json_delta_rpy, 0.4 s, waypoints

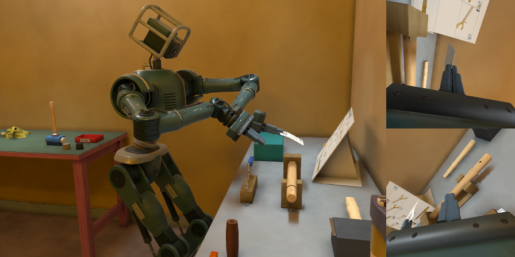R 548 -113 230, 79 17 -59, -17 -86 -48, 0. L 561 72 230, 92 26 -30, 30 5 95, 0. Base. Camera 947 -1317 533, -48 85 -19, 87 49 -3

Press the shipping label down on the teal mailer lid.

{"right": {"position": {"x": -0.2, "y": 0.3, "z": 0.1}, "rotation": {"roll": -0.6, "pitch": -0.2, "yaw": 0.1}}, "left": {"position": {"x": -0.1, "y": 0.4, "z": 0.0}, "rotation": {"roll": 0.1, "pitch": 0.1, "yaw": 0.2}}, "base": {"forward": -5.4, "left": 26.8, "turn_left": 3.2}}
